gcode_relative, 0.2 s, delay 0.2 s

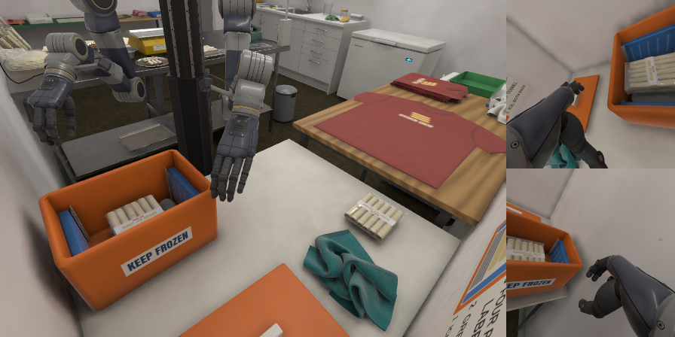R 438 -204 253, 30 0 -96, 96 -1 30, 46, tips 15 17 124, 24 77 125, 6 77 125, -10 40 66, -22 39 59. L 531 210 222, -1 0 -100, -96 28 1, 96, tips 15 36 106, 22 -130 106, 4 -130 108, -12 -131 104, -30 -123 85. Base. Camera 977 235 597, -78 5 -62, 2 100 5

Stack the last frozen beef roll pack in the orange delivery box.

T1 G91 G1 X0.0 Y0.3 Z0.1
T2 G91 G1 X-6.2 Y43.5 Z-16.3 A0.2 B-0.3 C6.7 S96.0
